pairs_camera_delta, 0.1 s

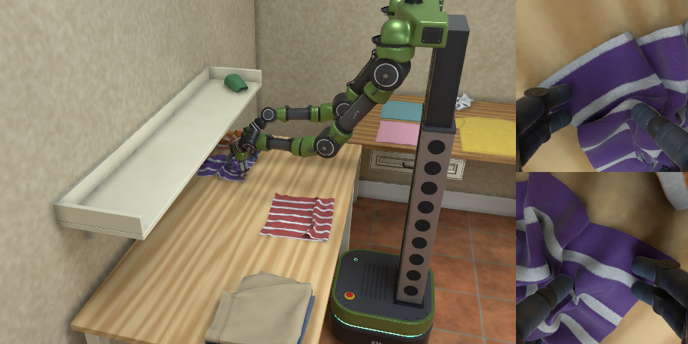R -59 -73 2381, -20 87 45, 94 5 34, 49, tips 0 -34 146, 12 33 146, -12 32 146. L -100 -4 2270, -13 75 65, -66 -55 51, 50, tips 0 34 145, 12 -33 147, -12 -33 146. Base. Camera 1182, -2 -86 -51

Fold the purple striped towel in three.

R: position x=+0 y=+2 z=+1 rotation rx=+0.0 ry=+0.3 rz=-0.4 grip=+1 thumb thumb_x=+0 thumb_y=+0 thumb_z=+0 index index_x=+0 index_y=+0 index_z=+0 middle middle_x=+0 middle_y=+0 middle_z=+0 | L: position x=+0 y=+1 z=+1 rotation rx=-0.1 ry=+0.0 rz=+0.0 grip=-1 thumb thumb_x=+0 thumb_y=-1 thumb_z=+0 index index_x=+0 index_y=+0 index_z=+0 middle middle_x=+0 middle_y=+0 middle_z=+1 | base forward=+0 left=+0 turn_left=+0.0
